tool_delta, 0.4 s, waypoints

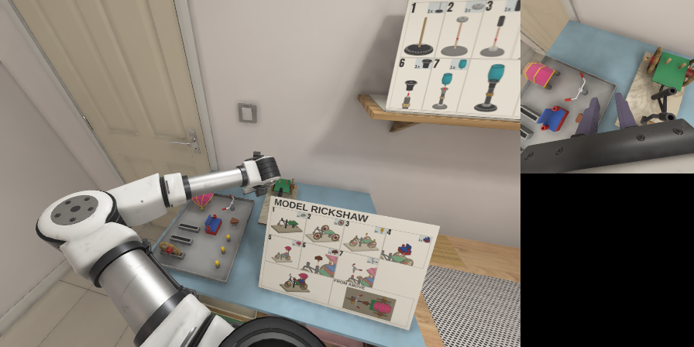R -28 464 497, -20 81 55, 92 -4 39, 27. Base. Head 9 38. Camera 627, 0 62 79, 100 0 0

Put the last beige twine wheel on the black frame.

R453367486534501459500 B500500500
